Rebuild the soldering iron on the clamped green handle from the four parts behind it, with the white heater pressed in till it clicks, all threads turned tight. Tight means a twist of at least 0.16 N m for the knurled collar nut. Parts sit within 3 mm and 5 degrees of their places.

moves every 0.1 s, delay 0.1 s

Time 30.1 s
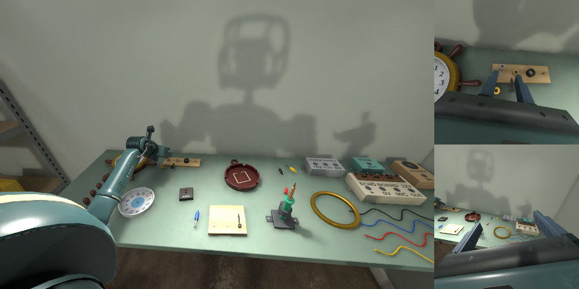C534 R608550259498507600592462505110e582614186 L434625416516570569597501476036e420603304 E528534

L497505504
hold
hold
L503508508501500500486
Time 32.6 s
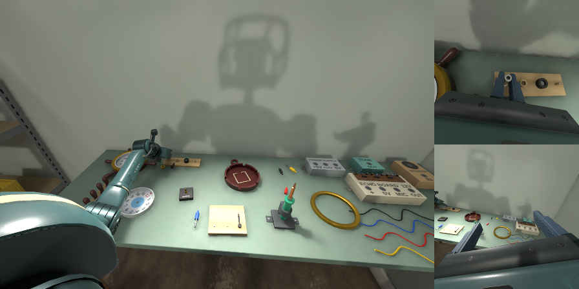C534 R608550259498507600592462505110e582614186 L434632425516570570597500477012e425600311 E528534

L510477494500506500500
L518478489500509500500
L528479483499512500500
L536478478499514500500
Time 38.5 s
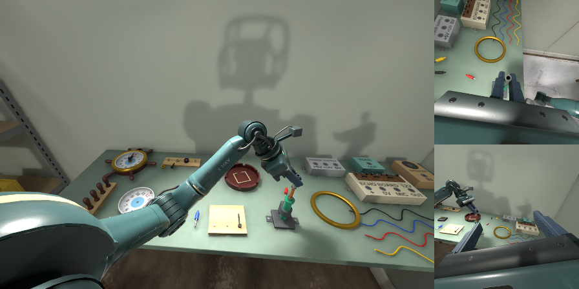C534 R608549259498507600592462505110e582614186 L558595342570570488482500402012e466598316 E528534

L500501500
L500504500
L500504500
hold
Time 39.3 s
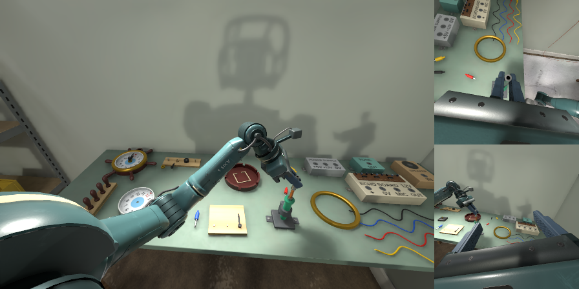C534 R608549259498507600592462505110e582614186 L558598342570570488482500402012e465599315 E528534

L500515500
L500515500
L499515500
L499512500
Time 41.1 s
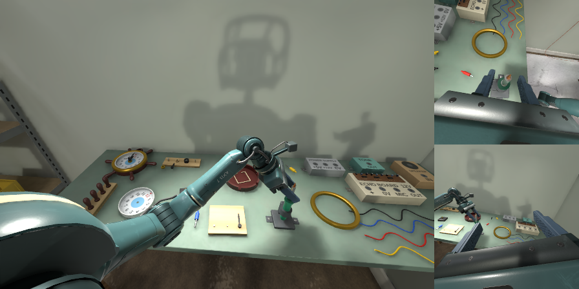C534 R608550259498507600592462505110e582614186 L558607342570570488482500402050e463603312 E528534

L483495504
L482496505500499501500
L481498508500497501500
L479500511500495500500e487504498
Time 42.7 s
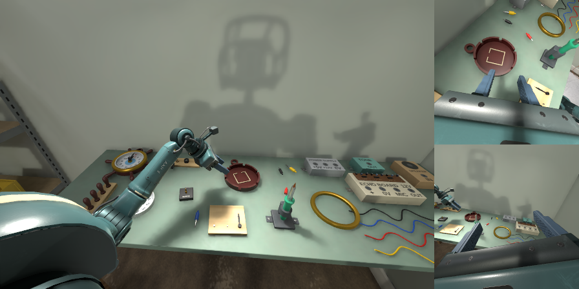C534 R608550259498507600592462505110e582614186 L502613380564574522533499406050e430603310 E528534

L455511535500486502500e489495500
L454511536500486502500e490493502
L455513535500486502500e492493504
L455513536500486502500e494493505
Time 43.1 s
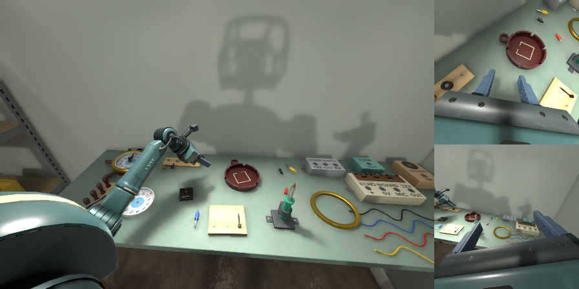C534 R608550259498506600592462505110e582614186 L482618394557575534551499414050e425601309 E528534

L457515535500486501500
L459516534500486501500
L464516531500489501500
L472516525500493501500
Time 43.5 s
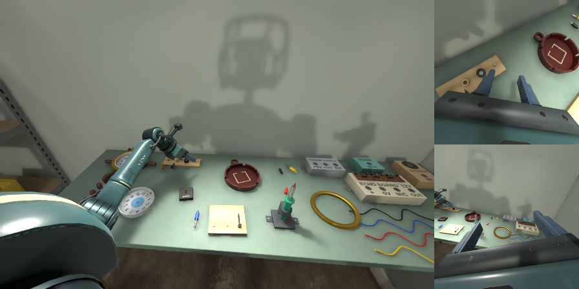C534 R608549259498507600592462505110e582614186 L464623409548576544568500426050e423597312 E528534

L481516519500496501500
L489515514
L495511509
hold
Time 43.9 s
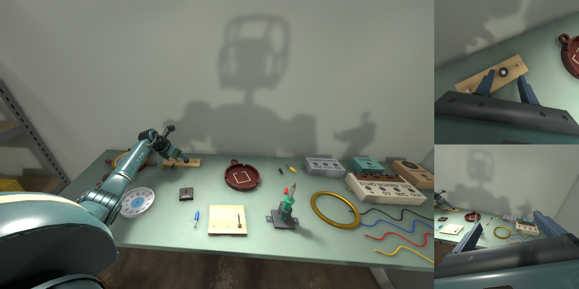C534 R608549259498507600592462505110e582614186 L455630417544577547573500431050e425594317 E528534

L500501501
hold
hold
L505509504500500500487
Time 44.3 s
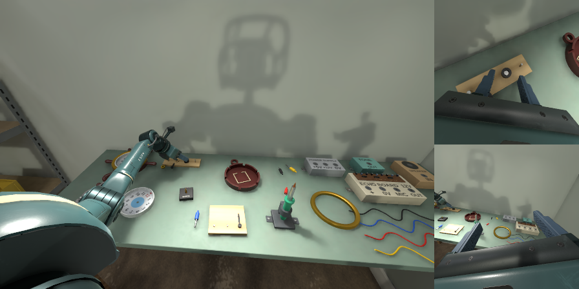C534 R608549259498507600592462505110e582614186 L454632418544577547573500431050e426593317 E528534

L510517509
L511518510
L507512508
L503507504
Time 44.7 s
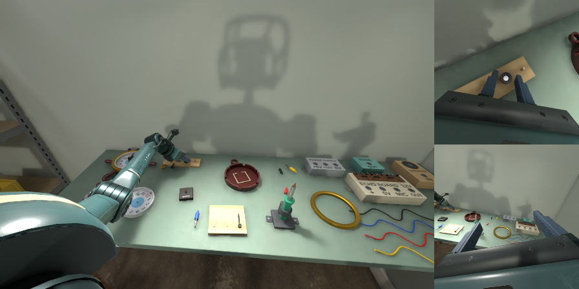C534 R608550259498507600592462505110e582614186 L458638422544577547572500431037e431591321 E528534

hold
L500500500
hold
L500500500500500500464
hold
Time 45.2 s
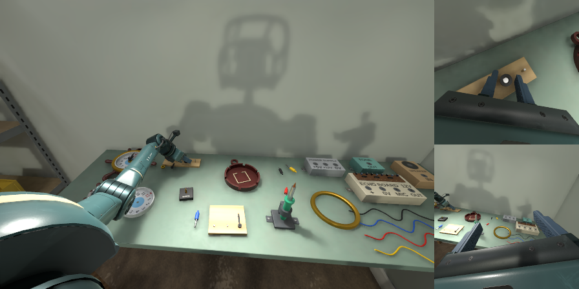C534 R608549259498507600592462505110e582614186 L458638422544577547573500431037e432591321 E528534

hold
hold
L500498500
L500492500
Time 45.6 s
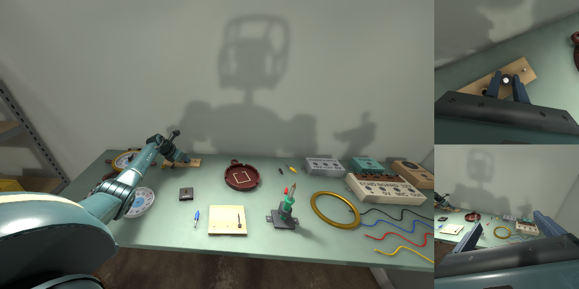C534 R608549259498507600592462505110e582614186 L458639422544577547573500431025e432591321 E528534

L500485500
L502478498500502500500e497500499
L506474494500504500500e497501498
L516473487500507500500
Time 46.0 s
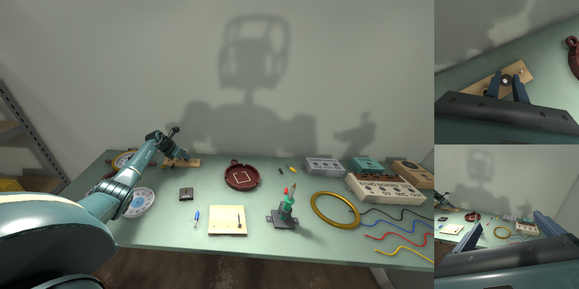C534 R608549259498507600592462505110e582614186 L458633422544577547572501431025e431591321 E528534

L524474481500509500500
L533475474500511500500
L538476469500513500500
L540477467499514500500
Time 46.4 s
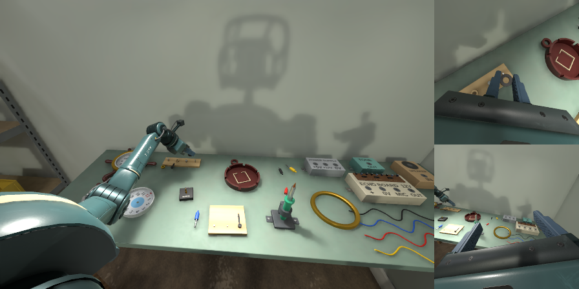C534 R608550259498507600592462505110e582614186 L470620413550577540561501421025e428594318 E528534

L541479467499514500500e507506497
L542480466499513499500e510507498
L543481466500513499500e510506499
L542482465500513500500e511503500
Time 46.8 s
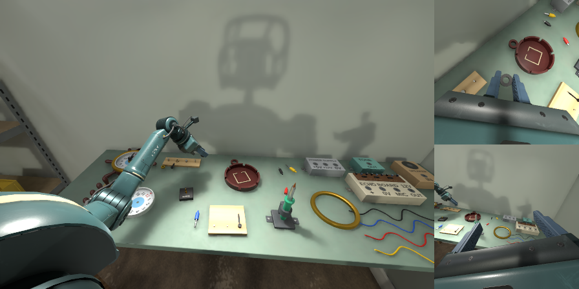C534 R608550259498507600593462505110e582614186 L485612401556577531547501412025e430596317 E528534

L542483465500513500500e514502502
L542483466500514500500e516501503
L542484466499514500500e518501504
L542484465499513499500e519500504
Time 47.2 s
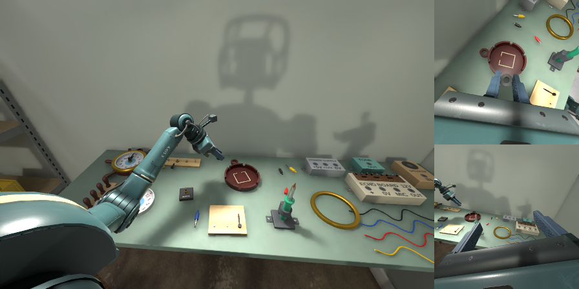C534 R608550259498507600592462505110e582614186 L505604385561577518527501404025e438597318 E528534

L541485465500513499500e521500504
L541485465500513500500e523498504
L542486465500513500500e526497504
L542487465500513500500e527496504
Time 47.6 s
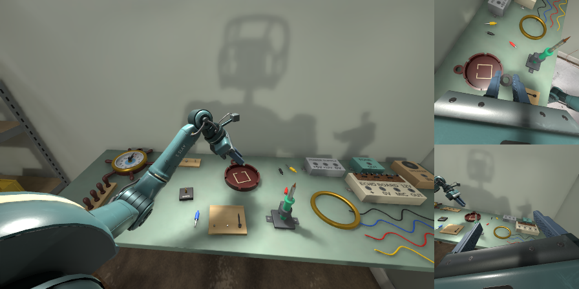C534 R608549259498507600592462505110e582614186 L521599372563577507510501401025e445597319 E528534

L542488464500513500500e529496503
L541488465500513500500e530495502
L541489465499512500500e531494501
L538492469499509500500e528495499
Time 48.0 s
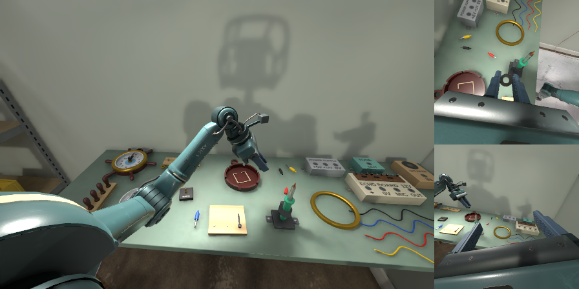C534 R608550259498507600592462505110e582614186 L539594357563577495492501400025e457595321 E528534

L533495473500505499500e524498497
L528498477500502499500e519500495
L524501481e516501494
L515506488
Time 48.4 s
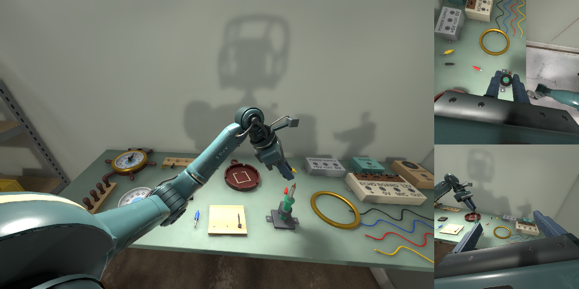C534 R608549259498507600592462505110e582614186 L554591345563577489483500402025e467594320 E528534

L506512495
L502513499
L500512500
L500507500
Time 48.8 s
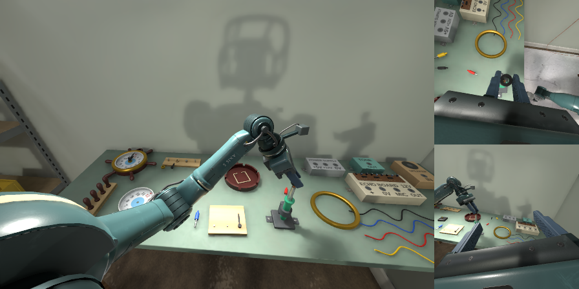C534 R608550259498507600592462505110e582614186 L558596342563577489483500402025e468596317 E528534

L500503500
hold
hold
L500501500
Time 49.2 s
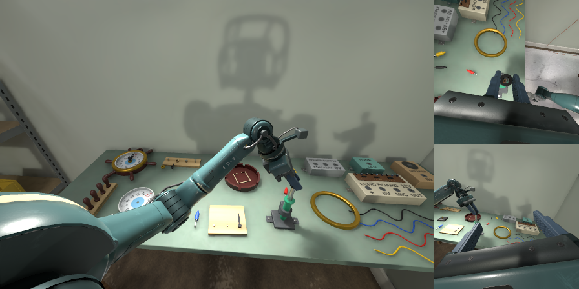C534 R608550259498507600592462505110e582614186 L558597342563577489483500402025e468596317 E528534

L500502501
L500504501
L499504500
L499505500
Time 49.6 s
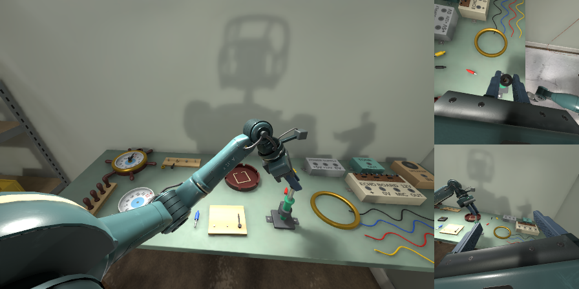C534 R608550259498507600592462505110e582614186 L558598342563577489483500402025e468597317 E528534

L500504500
L500503500
hold
hold
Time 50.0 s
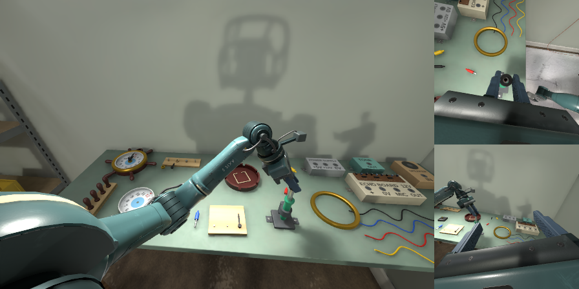C534 R608550259498507600592462505110e582614186 L558600342563577489483500402025e467597317 E528534

hold
L500501500
L501501500
L501503500
L501504500
hold
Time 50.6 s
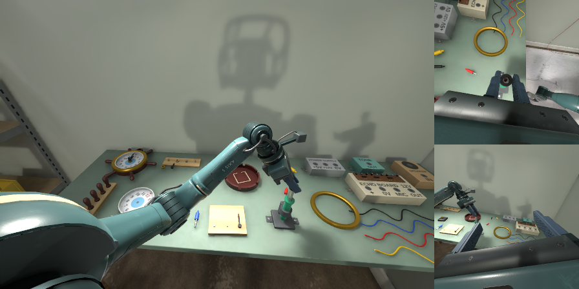C534 R608550259498507600592462505110e582614186 L558600342563577489483500402025e467597316 E528534

hold
hold
L499507500
L499514500
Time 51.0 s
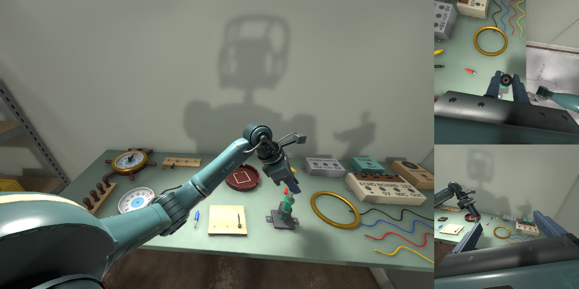C534 R608550259498507600592462505110e582614186 L558601342563577489483500402025e467598316 E528534

L500519500
L500520500e498508493
L500516500e499507493
L500512500
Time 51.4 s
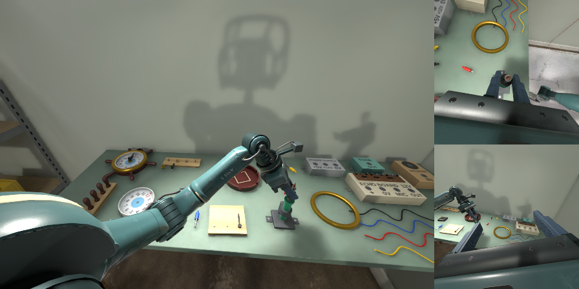C534 R608550259498507600593462505110e582614186 L558610342563577489482500402025e466601313 E528534

hold
hold
hold
L501500500
L502500499
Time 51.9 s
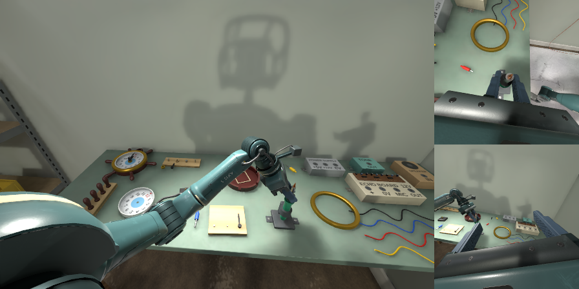C534 R608550259498507600592462505110e582614186 L558611342563577489483500402025e465602313 E528534

L502500499
hold
L500501500
L499502500
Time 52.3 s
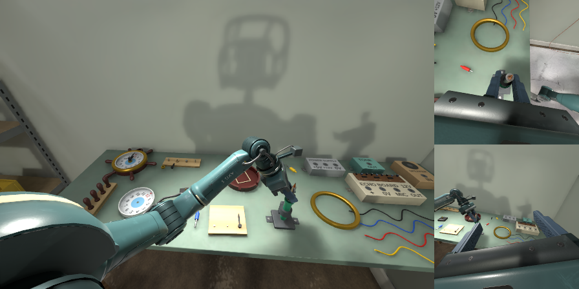C534 R608550259498507600592462505110e582614186 L558611342563577489483501402025e466602313 E528534

L499503500
hold
hold
L500501500500500500515
hold
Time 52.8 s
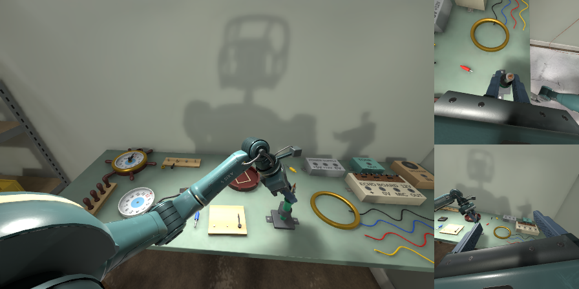C534 R608550259498507600592462505110e582614186 L558612342563577489483500402025e465602313 E528534

hold
hold
L500500500501500504500
L499500500502501511500
